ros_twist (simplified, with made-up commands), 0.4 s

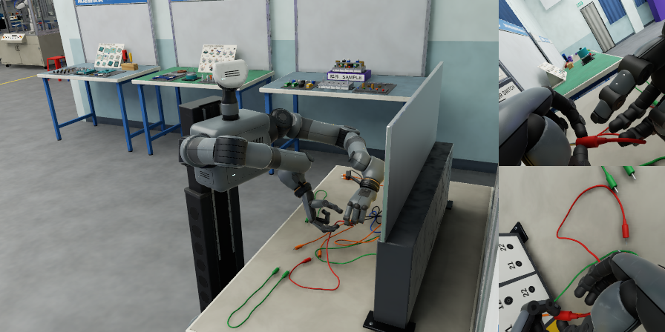R 510 36 152, 90 40 -17, 2 -42 -91, 37, tips 17 20 124, 26 73 124, 6 74 125, -13 40 67. L 563 42 139, 0 -36 -93, -32 88 -34, 0, tips 16 -33 107, 25 -55 109, 6 -45 63, -14 -43 57. Base. Camera 1314 -1063 921, -69 62 -39, 69 72 -6

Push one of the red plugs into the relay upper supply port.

right_twist: {linear: {x: 0.000, y: 0.000, z: 0.000}, angular: {x: 0.00, y: 0.00, z: 0.00}}
right_gripper: {position: 0.036}
right_thumb: {thumb_x: 0.000, thumb_y: 0.000, thumb_z: 0.000}
right_index: {index_x: 0.000, index_y: 0.000, index_z: 0.000}
right_middle: {middle_x: 0.000, middle_y: 0.000, middle_z: 0.000}
right_ring: {ring_x: 0.000, ring_y: 0.000, ring_z: 0.000}
left_twist: {linear: {x: 0.000, y: 0.000, z: 0.000}, angular: {x: 0.00, y: 0.00, z: 0.00}}
left_gripper: {position: 0.000}
left_thumb: {thumb_x: 0.000, thumb_y: 0.000, thumb_z: 0.000}
left_index: {index_x: 0.000, index_y: 0.000, index_z: 0.000}
left_middle: {middle_x: 0.000, middle_y: 0.000, middle_z: 0.000}
left_ring: {ring_x: 0.000, ring_y: 0.000, ring_z: 0.000}
cmd_vel: {linear: {x: 0.000, y: 0.000}, angular: {z: 0.025}}
